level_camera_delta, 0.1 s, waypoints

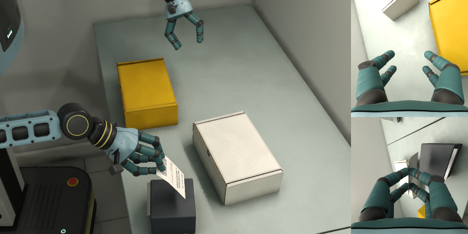R -48 801 710, 77 64 4, -64 77 -3, 0, tips 19 -6 131, 19 6 129, -19 5 130, -19 -7 130. L 33 817 1231, 31 84 -44, -93 37 5, 58, tips 19 37 131, 19 -37 132, -19 -37 131, -19 38 131. Base. Camera 1003, -1 68 73, 100 1 0

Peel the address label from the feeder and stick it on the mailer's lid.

R496500529t500508496i500491496m500491496r500513494 L473507511507517504546t500525500i500474499m500474500r500526500 B500500500
